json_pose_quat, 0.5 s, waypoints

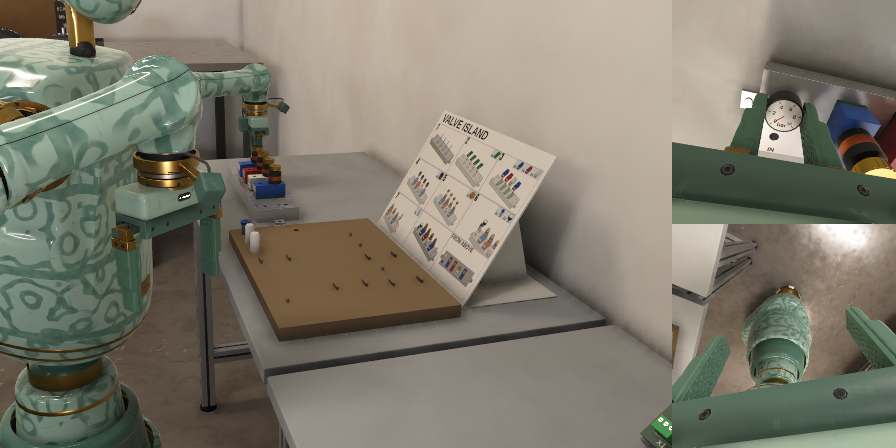R 311 -340 182, 0 0 -100, -50 -86 0, 110. L 216 783 37, 0 0 -100, 37 -93 0, 31. Base. Camera 531 -1057 520, -5 94 -34, 100 6 3
{"right": {"position": [0.311, -0.340, 0.182], "rotation": [0.001, -0.965, 0.261, -0.001], "gripper": 0.110}, "left": {"position": [0.216, 0.783, 0.037], "rotation": [0.001, -0.983, -0.186, -0.002], "gripper": 0.031}, "base": [0.000, 0.000, 0.000]}

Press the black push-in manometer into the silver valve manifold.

{"left": {"position": [0.215, 0.784, 0.030], "gripper": 0.000}}
